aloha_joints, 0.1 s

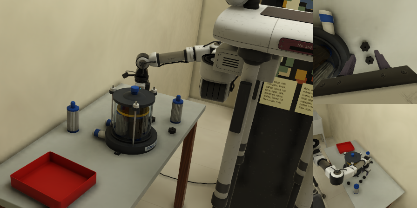R joints 83 95 -103 108 -90 76 5, 653 -246 101, 1 -1 -100, 32 -95 1, 56. Torso joints 665. Base. Camera -6 1224 880, 32 -84 -43, -91 -40 9
[1.454, 1.659, -1.795, 1.879, -1.564, 1.322, 0.094, 0.51, 0.665, 0.000, 0.000, 0.000]

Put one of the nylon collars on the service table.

[1.469, 1.727, -1.714, 1.893, -1.476, 1.380, 0.078, 0.51, 0.665, 0.000, 0.000, 0.000]
